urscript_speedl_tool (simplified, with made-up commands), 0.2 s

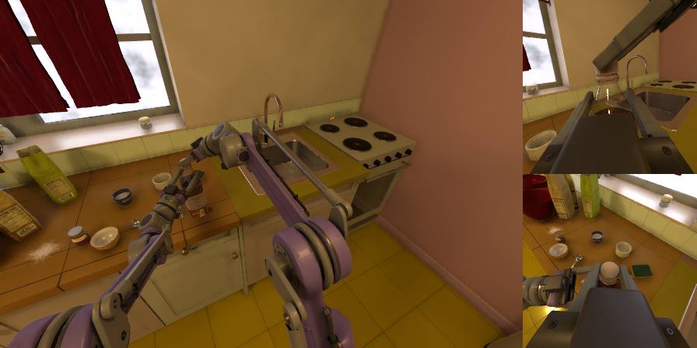R -282 421 624, -76 57 31, 38 0 93, 35. L -280 480 634, 23 -17 96, 97 1 -24, 62. Camera 698, 0 61 79, 100 0 0

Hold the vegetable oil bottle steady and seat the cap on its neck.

right: speedl(in_tool([0.000, -0.001, 0.002, -0.61, 0.01, 0.39]), a=5)
right: rq_move(174)
left: speedl(in_tool([0.000, 0.000, 0.000, 0.00, 0.00, 0.00]), a=5)
left: rq_move(75)
